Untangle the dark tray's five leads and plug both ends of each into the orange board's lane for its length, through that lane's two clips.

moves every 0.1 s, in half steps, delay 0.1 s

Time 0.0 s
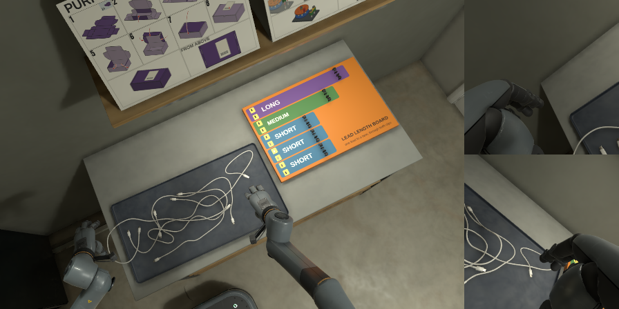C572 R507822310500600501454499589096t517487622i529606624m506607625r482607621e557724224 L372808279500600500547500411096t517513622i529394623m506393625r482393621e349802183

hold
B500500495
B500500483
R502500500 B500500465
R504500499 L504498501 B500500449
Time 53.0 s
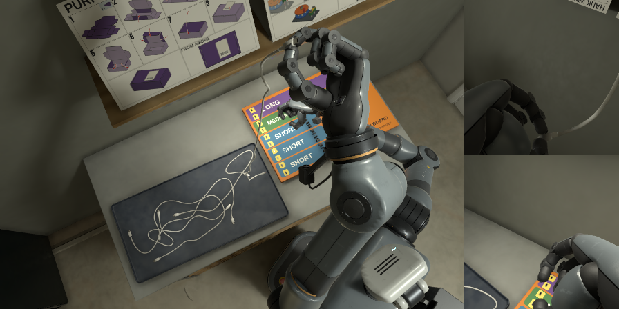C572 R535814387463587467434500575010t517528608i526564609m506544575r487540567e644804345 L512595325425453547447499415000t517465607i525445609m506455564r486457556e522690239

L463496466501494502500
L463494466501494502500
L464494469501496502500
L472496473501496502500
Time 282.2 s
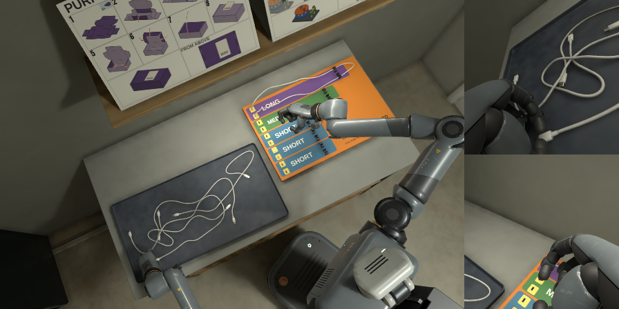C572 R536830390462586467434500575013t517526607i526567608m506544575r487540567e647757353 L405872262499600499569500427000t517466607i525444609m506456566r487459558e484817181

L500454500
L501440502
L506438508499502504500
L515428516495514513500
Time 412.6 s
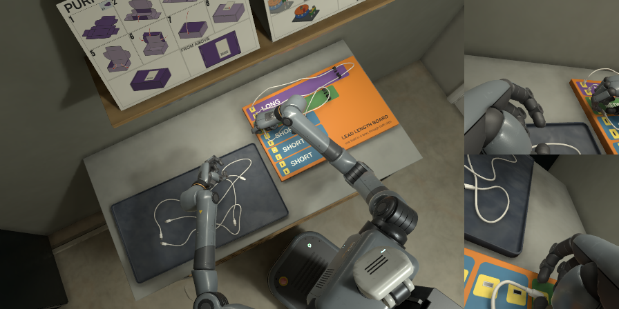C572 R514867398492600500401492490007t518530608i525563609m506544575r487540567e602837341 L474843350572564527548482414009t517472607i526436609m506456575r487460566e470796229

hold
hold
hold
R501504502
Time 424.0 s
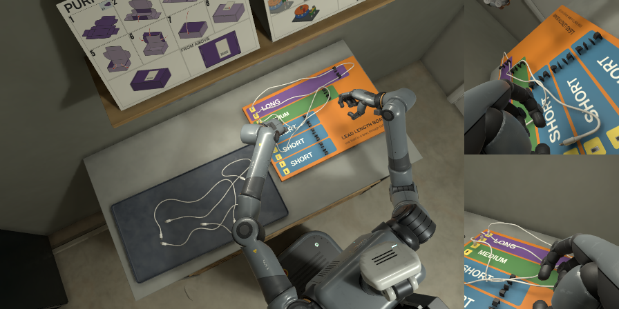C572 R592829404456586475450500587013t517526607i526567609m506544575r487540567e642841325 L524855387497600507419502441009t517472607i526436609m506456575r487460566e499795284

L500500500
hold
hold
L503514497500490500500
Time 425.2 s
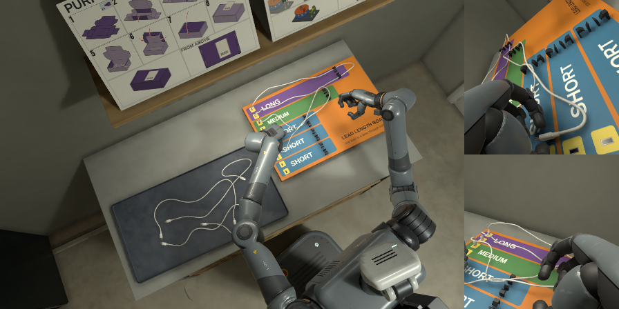C572 R592829404456586475450500587013t517526607i526567609m506544575r487540567e642841324 L525866387497600507429503430008t517471608i525436609m506456575r487460567e498800282

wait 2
L500500500
Lt500495500i499505500
hold
Li500506500
Lt500498500i499506500
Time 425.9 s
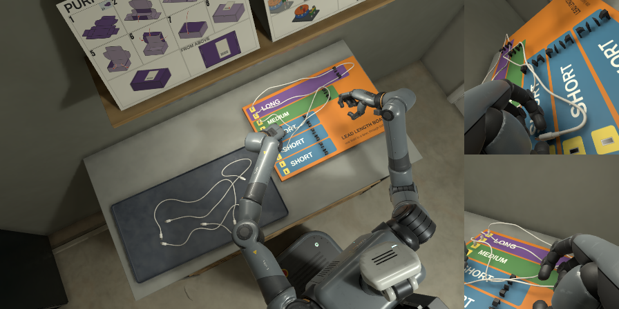C572 R592829404456586475450500587013t517526607i526567609m506544575r487540567e642841324 L525866387497600507429503430003t517468608i525440609m506456575r487460567e498800282

Lt500498500i500506500
Lt500498500i500506500
Lt500496499i500505499
Lt500498499i500503498m500500499r500500499
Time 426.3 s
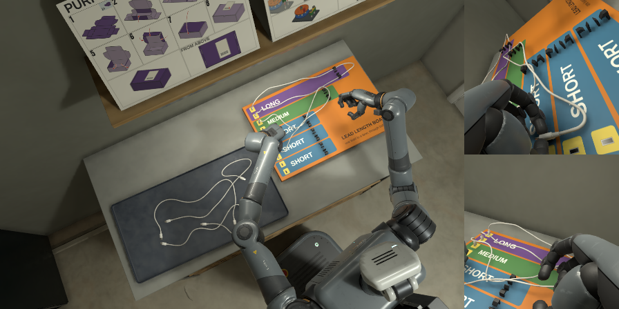C572 R592829404456586475450500587013t517526607i526567609m506544575r487540567e642841324 L525866387497600507429503430000t517465608i525446610m506456575r487460567e498800282

L500502500t501494496i500506495m500500497r500500497
Lt502490494i499509492
Li499510493m500500497r500500497
Lt502489495i499511493m500500497r500500497
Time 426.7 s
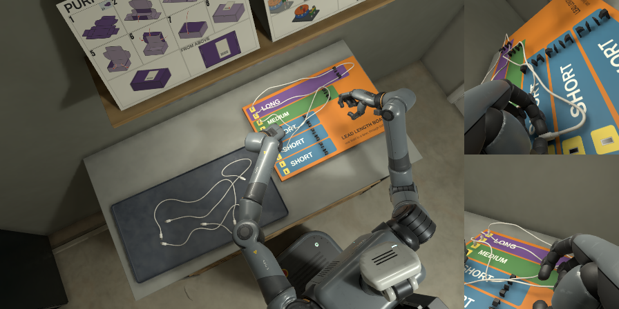C572 R592829404456586475450500587013t517526607i526567609m506544575r487540567e642841324 L525866387497600507429503430000t517464607i524447609m506456573r487460565e499800282

L500502500m500500497r500500497
Lm500500497r500500497
Lm500500497r500500497
hold
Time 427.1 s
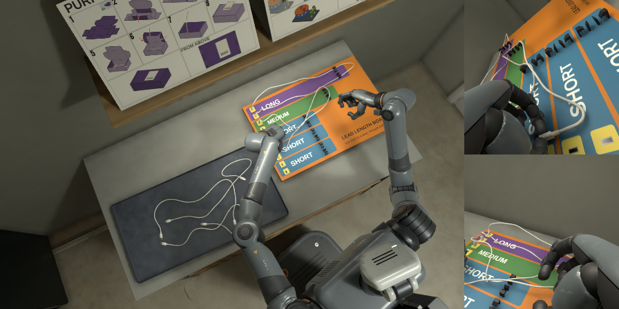C572 R592829404456586475450500587013t517526607i526567609m506544575r487540567e642841324 L525867387497600507429503430000t517464607i524447609m506456569r487460561e499800282

L500502498m500500497r500499497
hold
L498502500m500500497
Lr500499499
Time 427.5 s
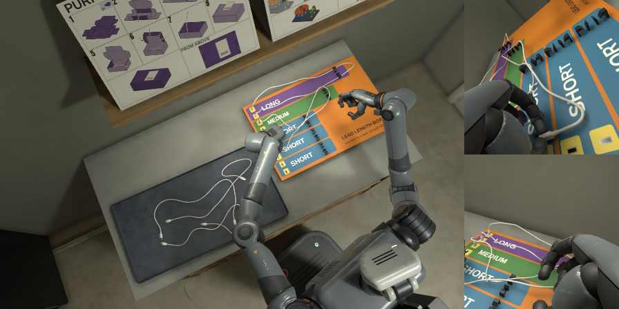C572 R592829404456586475450500587013t517526607i526567609m506544575r487540567e642841324 L525867386497600507429503430000t517464607i524447609m506456566r487459558e499800282

L500502500
hold
hold
L500502500
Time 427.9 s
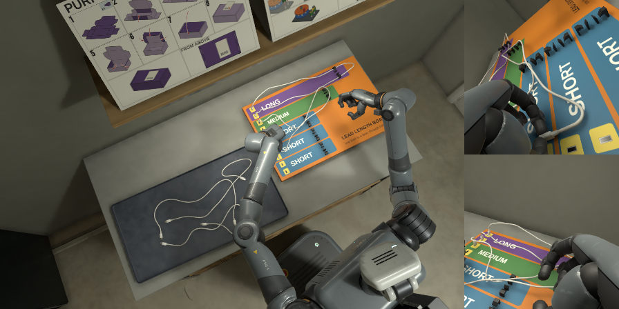C572 R592829404456586475450500587013t517526607i526567609m506544575r487540567e642841324 L525867387497600507429503430000t517464607i524447609m506456564r487458557e499800282

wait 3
L500502500
hold
hold
L497478497
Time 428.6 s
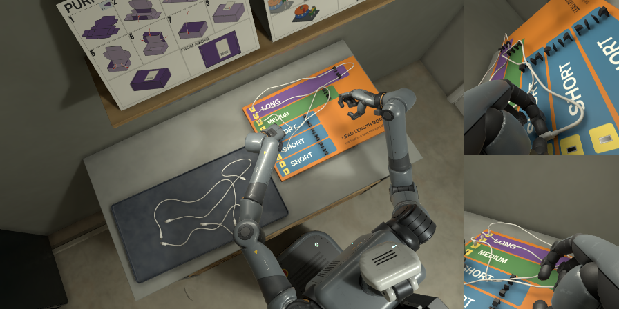C572 R592829403456586475450500587013t517526607i526567609m506544575r487540567e642841324 L525867387497600507429503430000t517464607i524447609m506456564r487458557e499800282

L493456496
L487442493
R500498498 L486444489499496498500
L486456489497480487500
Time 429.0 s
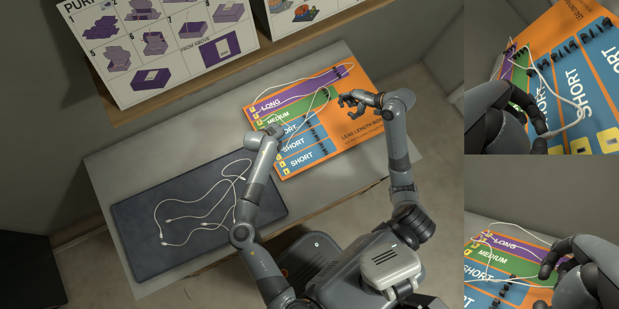C572 R592829404456586475450500587013t517526607i526567609m506544575r487540567e642841324 L523860386497600507429503430000t517464607i524447609m506456564r487458557e495798281

L488472491493464476500
L486480490491454469500e464502469
L484480488492450465500e461504466
L481480485492450465500e461508458
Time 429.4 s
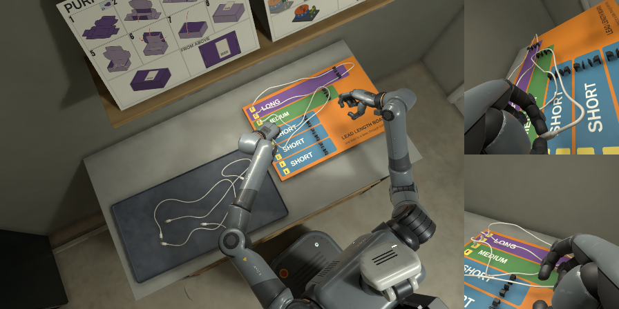C572 R592829403456586475450500587013t517526607i526567609m506544575r487540567e642841324 L521852384511599503448509415000t517464607i524447609m506456564r487458557e487796275

R495500497 L481480483492448465500e463508456
R474502490498504500500 L481480483492448465500
R447504481496508501500 L483480484492450465500
R422504473493512503500 L481480483492450465500
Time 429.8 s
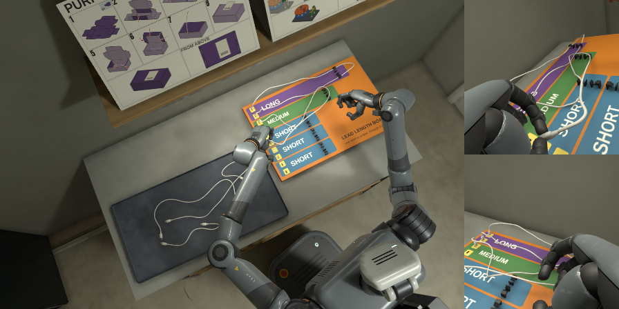C572 R590830403456586475451501587013t517526607i526567609m506544575r487540567e641841324 L518847380535594507488512401000t517464607i524447609m506456564r487458557e479798266

R407506466491514502500 L482482481490448465500
R402508464491514502500 L484482482490448465500
R400508464491514502500 L484480482492448465500
R402508464491514502500 L484482482492450465500
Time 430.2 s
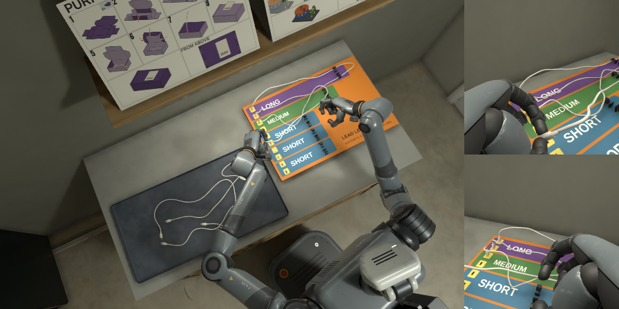C572 R570831396453584474460506591013t517526607i526567609m506544575r487540567e634844322 L514843377553583518528503404000t517464607i524447609m506456564r487458557e475803256

R402508464491516502500 L487482485491452467500
R402508464491516502500 L491486488494460474500
R402508464491514502500 L492490490496472481500
R404508465491514504500 L495494495496486489500
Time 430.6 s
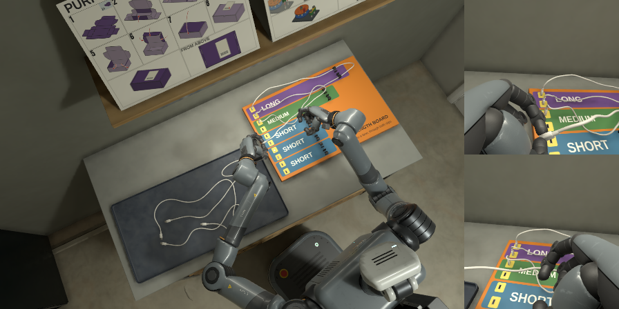C572 R548833389449582474471512595013t517526607i526567609m506544575r487540567e624846321 L511839374562571534558488420000t517464607i524447609m506456564r487458557e475811249

R407508468491514502500
R424506474493510503500e464496506 L500500500500500500500
R447504479496506501500e489494514
R476502490498504501500e499496512 L502500500
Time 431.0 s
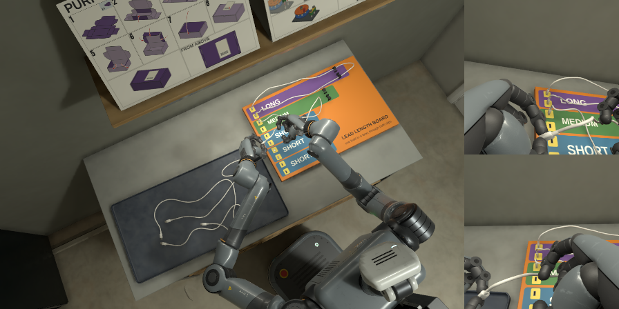C572 R528835382445579474480518596013t517526607i526567609m506544575r487540567e613846320 L511838373563568537563484424000t517464607i524447609m506456564r487458557e475813248

R495500497e501498504
hold
R500500500500500500500
R500500500
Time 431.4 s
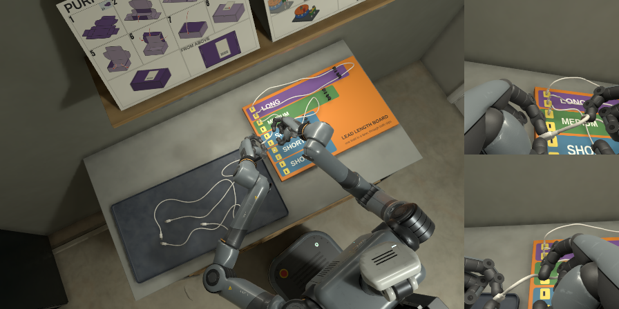C572 R525835380444579474481519596013t517526607i526567609m506544575r487540567e613846322 L511838374563568537563484424000t517464607i524447609m506456564r487458557e475813248

hold
hold
R500482498498502500500t500501500i500499500
R499464498499504498500t501504499i500497499m500500499r500500499
R485460492t500501500i500499500m500500501r500501500
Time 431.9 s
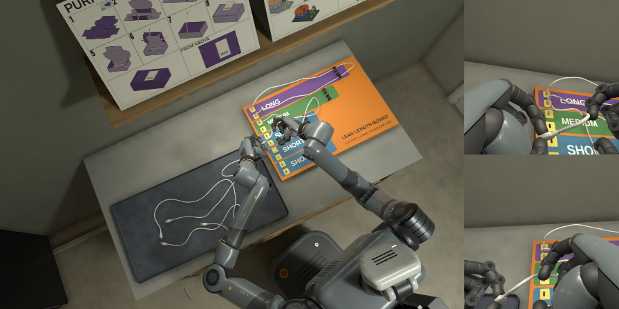C572 R525832380444579474483520596013t517526607i526567609m506544575r487540567e613845322 L511838374563568537563484424000t517464607i524447609m506456564r487458557e475813248

R472468487t501503499i500497499m500500499r500500499
R469492484t500499501i500500501m500500501r500500501
R473516485
R478526491
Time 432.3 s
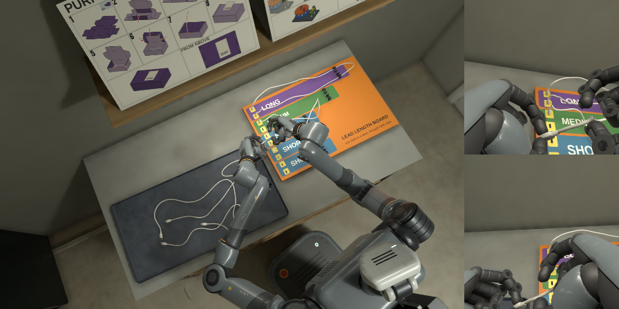C572 R519828378445579474483520597010t518528607i526565608m506544575r487540566e607843325 L511838374563568537563484424000t517464607i524447609m506456564r487458557e475813248

R483526492
R487526493
R487524493
L500498500
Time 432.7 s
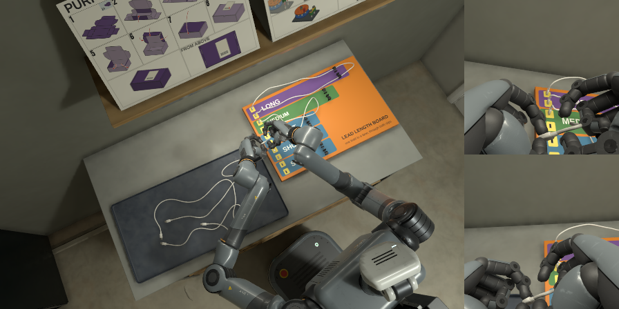C572 R516834376445579474483520597011t517527608i526565609m506544575r487540567e607844323 L511838374563568537563484424000t516464607i524447609m506456564r487458557e475813248

R498504500
hold
hold
hold
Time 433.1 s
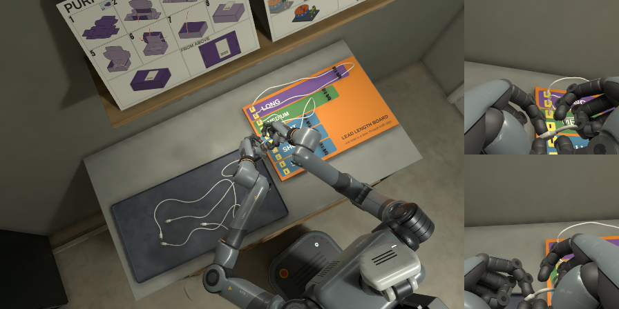C572 R515835376445579474483520597011t517527608i526565609m506544575r487540567e607845322 L511838374563568537563484424000t516464607i524448609m506456564r487458557e475813248

Lt504490496i499512492m500499499r500499499
hold
hold
hold
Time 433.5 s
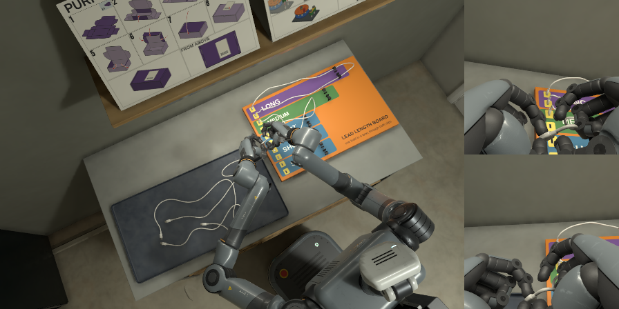C572 R515835376445579474483520597011t517527608i526565609m506544575r487540567e607845322 L511838374563568537563484424000t517464608i524448609m506455563r486457556e475813248

hold
Rm500500499
hold
hold
Rm500500501
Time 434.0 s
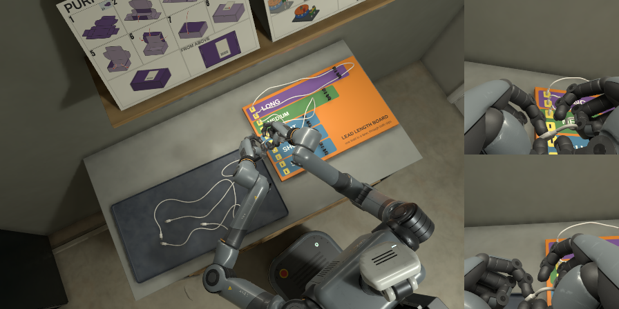C572 R515835376445579474483520597011t517527608i526565609m506544574r487540567e607845322 L511838374563568537563484424000t517464608i524448609m506455563r486457556e475813248

hold
hold
hold
hold
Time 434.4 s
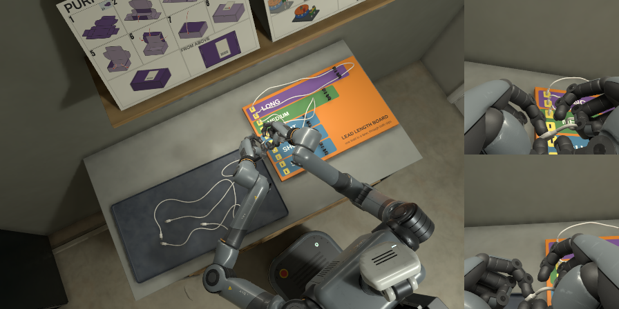C572 R515835376445579474483520597011t517527608i526565609m506544575r487540567e607845322 L511838374563568537563484424000t517465608i524448609m506455563r486457556e475813248

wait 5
Rm500499501
hold
hold
hold
Rm500501500
hold
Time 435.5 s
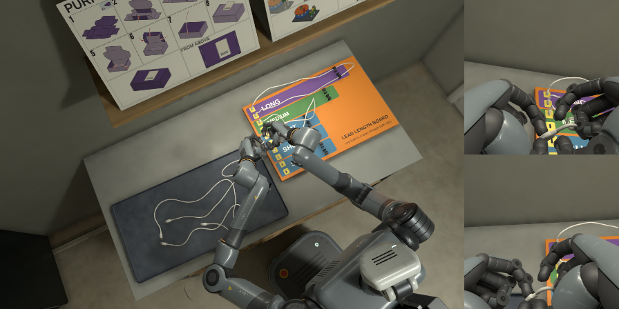C572 R515835376445579474483520597011t517527608i526565609m506543575r487540567e607845322 L511838374563568537563484424000t517465608i524448609m506455563r486457556e475813248

hold
hold
hold
Lt503488494i499511492
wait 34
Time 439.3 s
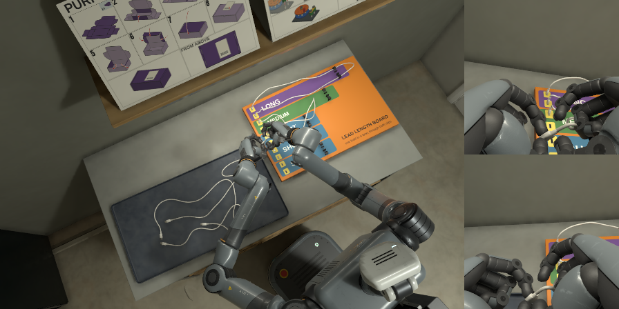C572 R515835376445579474483520597011t517527608i526565609m506544575r487540567e607845322 L511838374563568537563484424000t517464608i524448609m506455563r486457556e475813248

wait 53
Rm500500499
hold
hold
hold
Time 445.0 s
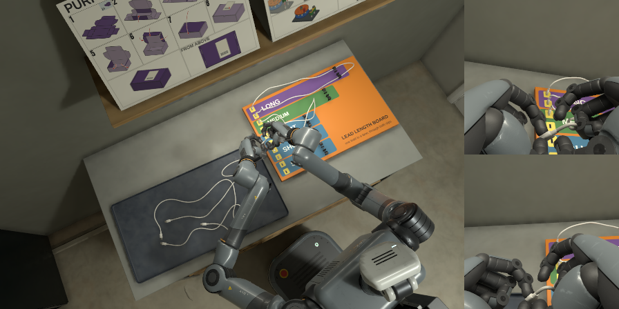C572 R515835376445579474483520597011t517527608i526565609m506544574r487540567e607845322 L511838374563568537563484424000t517464608i524448609m506455563r486457556e475813248

Rm500500501
hold
hold
Rm500500501
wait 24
Rm500501501
hold
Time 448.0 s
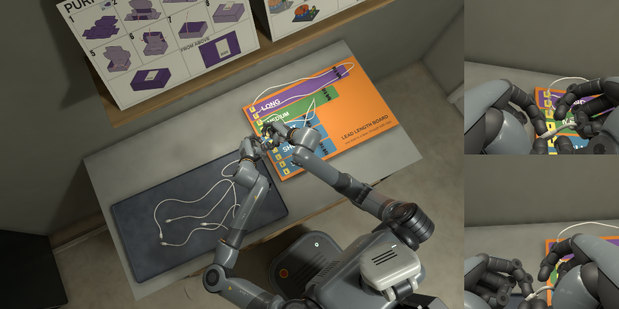C572 R515835376445579474483520597011t517527608i526565609m506544575r487540567e607845322 L511838374563568537563484424000t517464608i524448609m506455563r486457556e475813248

hold
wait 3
Rm500499500
hold
Rm500499499
